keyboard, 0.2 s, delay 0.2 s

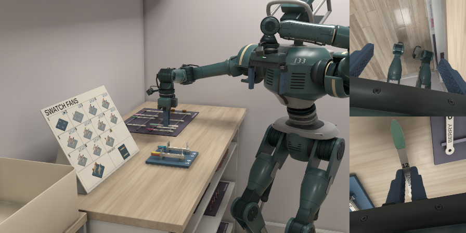R -34 521 1783, 0 100 0, 28 0 96, 11. L 312 292 1433, 0 100 0, -72 0 70, 110. Base. Camera 1399, 0 26 96, 100 0 0

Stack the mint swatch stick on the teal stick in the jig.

R> d11 r2 s47 x11
